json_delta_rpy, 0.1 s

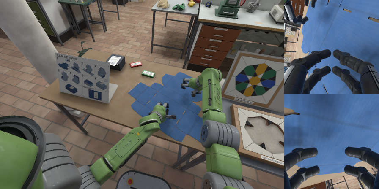R 729 -172 43, 44 17 -88, 10 96 24, 45, tips 18 -30 131, 18 30 130, -18 30 130, -18 -30 130. L 519 -25 52, 77 -25 -59, -63 -16 -76, 3, tips 18 9 146, 18 -9 147, -18 -9 147, -18 9 147. Base. Camera 107 17 689, 60 14 -79, 22 -97 0

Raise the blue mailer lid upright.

{"right": {"position": {"x": 0.0, "y": -0.1, "z": -7.2}, "grip": 0.36}, "left": {"position": {"x": -0.2, "y": 0.1, "z": -5.6}}}
